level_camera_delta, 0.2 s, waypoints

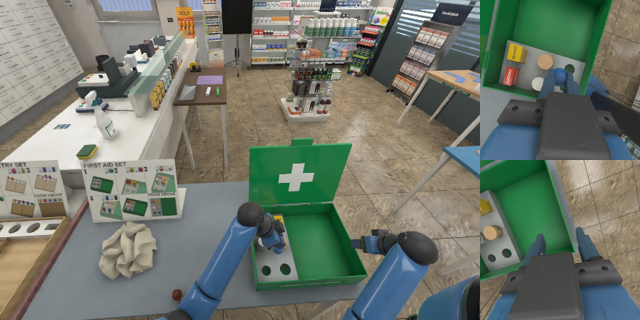R 433 673 290, 4 91 42, 100 0 -9, 62. L 140 668 305, 50 86 9, 17 0 -99, 22. Base. Camera 1647, 0 68 73, 100 0 0

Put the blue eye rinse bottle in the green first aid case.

R499500501500498500500 L530540460499511500490 B500500500
